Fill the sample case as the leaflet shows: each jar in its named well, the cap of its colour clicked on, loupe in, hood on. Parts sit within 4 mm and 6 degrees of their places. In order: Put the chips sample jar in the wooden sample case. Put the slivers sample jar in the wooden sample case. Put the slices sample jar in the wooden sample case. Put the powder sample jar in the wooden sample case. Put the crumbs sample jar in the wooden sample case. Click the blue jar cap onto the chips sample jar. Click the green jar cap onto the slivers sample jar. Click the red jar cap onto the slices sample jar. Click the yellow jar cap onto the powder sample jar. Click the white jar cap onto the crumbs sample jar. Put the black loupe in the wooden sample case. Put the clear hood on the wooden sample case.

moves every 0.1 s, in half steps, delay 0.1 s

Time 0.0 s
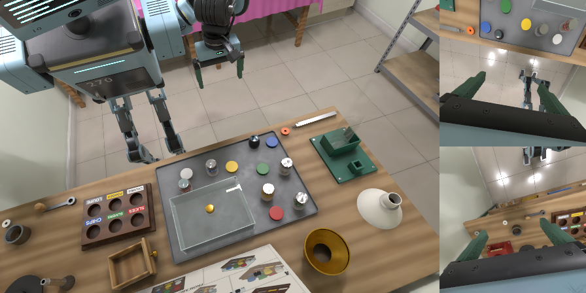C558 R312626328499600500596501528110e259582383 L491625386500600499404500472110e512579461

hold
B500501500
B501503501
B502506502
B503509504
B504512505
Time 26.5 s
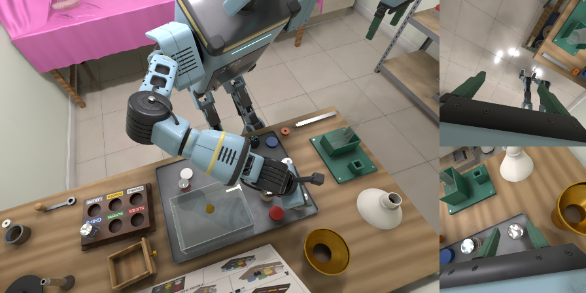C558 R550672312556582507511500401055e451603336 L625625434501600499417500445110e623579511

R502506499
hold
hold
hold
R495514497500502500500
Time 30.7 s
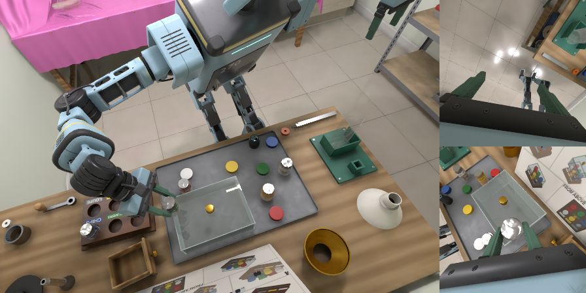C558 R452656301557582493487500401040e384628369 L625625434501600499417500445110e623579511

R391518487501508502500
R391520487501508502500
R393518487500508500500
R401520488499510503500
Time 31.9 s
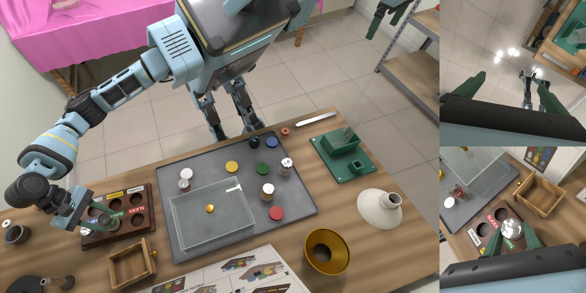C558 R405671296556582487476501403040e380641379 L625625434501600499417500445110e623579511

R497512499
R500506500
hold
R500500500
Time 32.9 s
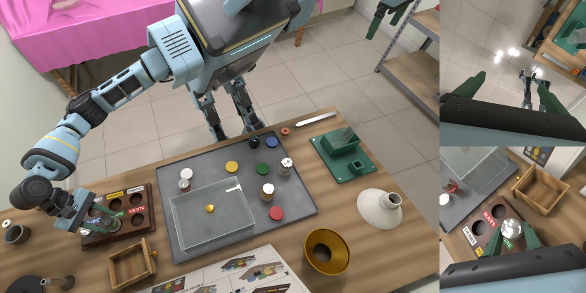C558 R404675296555582486476500403040e380642379 L625625434501600499417500445110e623579511

R500520500
R500522500
R498520501
R498518501
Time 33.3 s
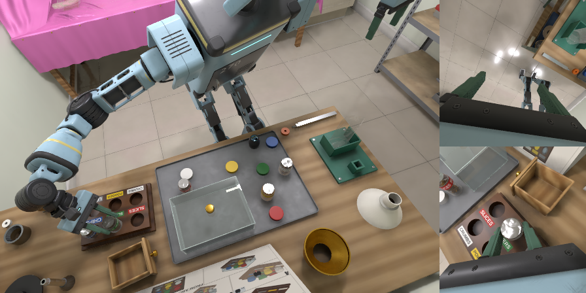C558 R404680296555582486476500403040e380643380 L625625434501600499417500445110e623579511

R500510500
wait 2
R500504500
R500508500
hold
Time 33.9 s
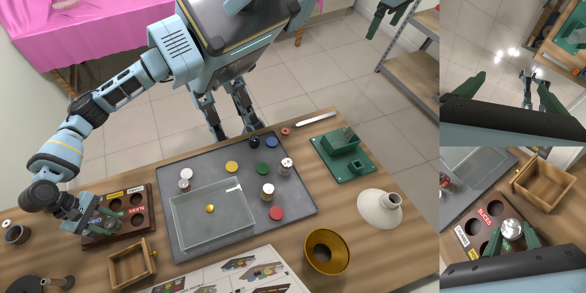C558 R404681296556582486476500403040e380643380 L625625434501600499417500445110e623579511

hold
hold
R499500498500500500500
hold
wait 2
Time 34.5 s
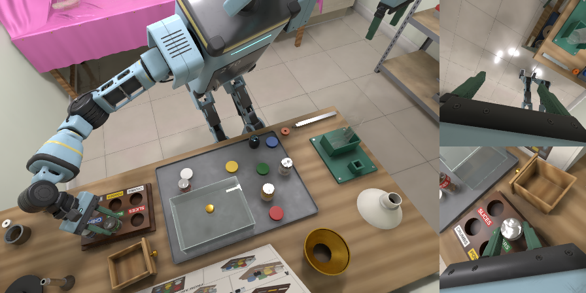C558 R404681296556582487476501403040e380643380 L625625434501600499417500445110e623579511

R500502500500500500515
hold
hold
hold
hold
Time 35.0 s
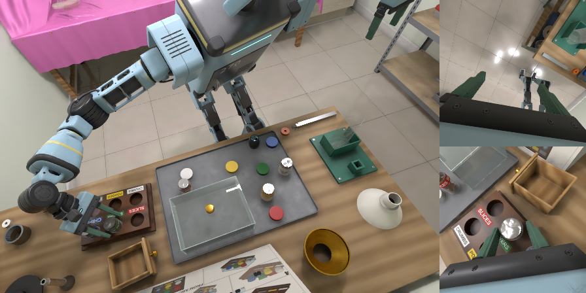C558 R404682296556582487476501403055e380643380 L625625434501600499417500445110e623579511

hold
R500488500498500501500
R503472501
R513448506499500503500
R522432510
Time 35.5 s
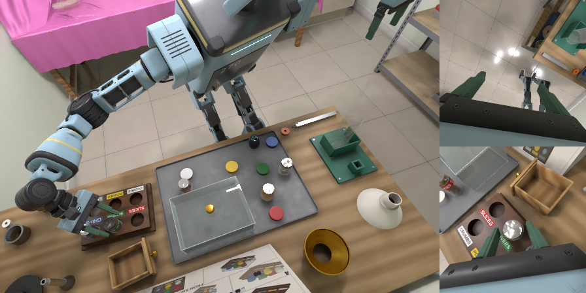C558 R404678296556582486476500403055e380643380 L625625434501600499417500445110e623579511

R539430517500500500500
R552440525500496500500
R556458530501478502500
R554474531501456504500
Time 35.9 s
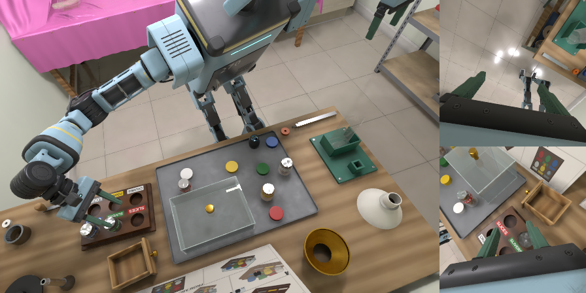C558 R413664300555583487478499402055e379643381 L625625434501600499417500445110e623579511

R550488532501432508500
R545494534499414511500
R543498536497404511500
R548502537495402510500
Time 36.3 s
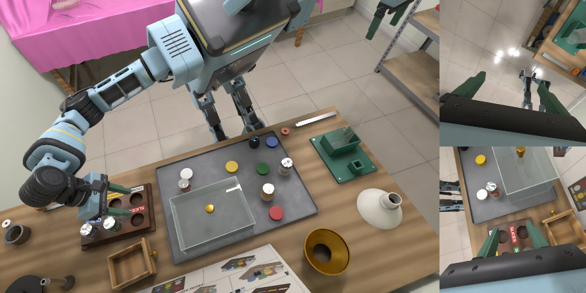C558 R423661307549586515532499405055e381635374 L625625434501600500417500445110e623579511

R560506541493404511500
R574508545492404509500
R576508545492402507500
R570508540489404504500e536454461
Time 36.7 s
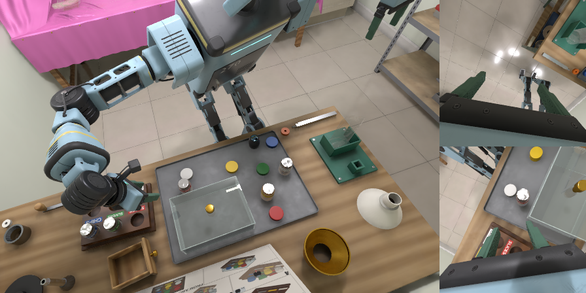C558 R437662317522590537587500451055e387622365 L625625434501600500417500445110e623579511

R552508529488406502500
R534508520489412499500
R530508515491434499500
R535512516495460497500
